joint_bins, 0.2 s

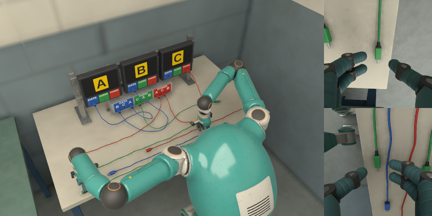R joints 124 51 -78 141 102 -87 116, 287 -83 876, 1 -11 -99, 100 0 1, 34, tips 0 -26 145, 12 25 146, -12 25 146. L joints 106 137 -95 110 100 -74 -5, 284 613 874, 1 11 -99, -100 1 -1, 34, tips 0 26 145, 12 -25 146, -12 -25 147. Torso joints 372. Base. Camera -522 601 2087, 63 -33 -70, -48 -88 -2

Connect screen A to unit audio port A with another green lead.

121 125 121 129 116 130 131 54 128 131 128 128 126 128 128 126 128 125 125 120 130 125 138 133 53 128 125 128 128 130 128 128 130 128 128 128 128 128
